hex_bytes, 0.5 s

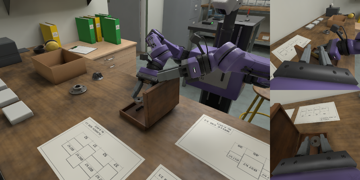R 7 384 562, -47 57 -67, -82 0 58, 37. L 86 275 532, -92 35 16, 25 21 95, 30. Camera 461, -1 53 85, 100 2 0

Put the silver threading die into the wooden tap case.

70E7FEA25800800800FF0800800800800800800B4C
